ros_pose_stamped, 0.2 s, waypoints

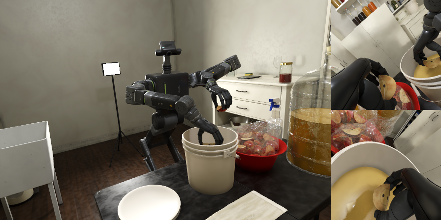R 656 -166 190, 0 -1 -100, 71 71 0, 54, tips 15 12 124, 21 81 125, 4 81 126, -12 75 122, -28 77 109. L 553 5 315, 40 -8 -91, -89 19 -41, 47, tips 15 -16 124, 21 -77 126, 4 -79 125, -12 -72 122, -27 -74 109. Camera 1332 -743 595, -85 46 -25, 49 87 -8
right_pose: {position: {x: 0.6565, y: -0.1664, z: 0.1904}, orientation: {x: 0.383, y: 0.924, z: -0.003, w: 0.004}}
right_gripper: {position: 0.0543}
right_thumb: {thumb_x: 0.0154, thumb_y: 0.0119, thumb_z: 0.1242}
right_index: {index_x: 0.0208, index_y: 0.0814, index_z: 0.1252}
right_middle: {middle_x: 0.0044, middle_y: 0.0811, middle_z: 0.1255}
right_ring: {ring_x: -0.0124, ring_y: 0.0748, ring_z: 0.1217}
right_little: {little_x: -0.0275, little_y: 0.0773, little_z: 0.1089}
left_pose: {position: {x: 0.5532, y: 0.0054, z: 0.3149}, orientation: {x: -0.617, y: 0.758, z: -0.163, w: 0.133}}
left_gripper: {position: 0.0474}
left_thumb: {thumb_x: 0.0147, thumb_y: -0.0157, thumb_z: 0.1240}
left_index: {index_x: 0.0212, index_y: -0.0772, index_z: 0.1256}
left_middle: {middle_x: 0.0040, middle_y: -0.0789, middle_z: 0.1254}
left_ring: {ring_x: -0.0124, ring_y: -0.0720, ring_z: 0.1216}
left_little: {little_x: -0.0274, little_y: -0.0744, little_z: 0.1092}

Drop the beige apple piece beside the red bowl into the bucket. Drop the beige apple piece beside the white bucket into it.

right_pose: {position: {x: 0.6560, y: -0.1671, z: 0.1908}, orientation: {x: 0.383, y: 0.924, z: -0.003, w: 0.003}}
right_gripper: {position: 0.0396}
right_thumb: {thumb_x: 0.0152, thumb_y: 0.0233, thumb_z: 0.1233}
right_index: {index_x: 0.0211, index_y: 0.0748, index_z: 0.1253}
right_middle: {middle_x: 0.0048, middle_y: 0.0759, middle_z: 0.1246}
right_ring: {ring_x: -0.0124, ring_y: 0.0746, ring_z: 0.1217}
right_little: {little_x: -0.0275, little_y: 0.0772, little_z: 0.1089}
left_pose: {position: {x: 0.5528, y: 0.0054, z: 0.3148}, orientation: {x: -0.617, y: 0.758, z: -0.163, w: 0.133}}
left_gripper: {position: 0.0328}
left_thumb: {thumb_x: 0.0144, thumb_y: -0.0256, thumb_z: 0.1230}
left_index: {index_x: 0.0208, index_y: -0.0710, index_z: 0.1250}
left_middle: {middle_x: 0.0038, middle_y: -0.0730, middle_z: 0.1242}
left_ring: {ring_x: -0.0124, ring_y: -0.0720, ring_z: 0.1217}
left_little: {little_x: -0.0272, little_y: -0.0746, little_z: 0.1092}
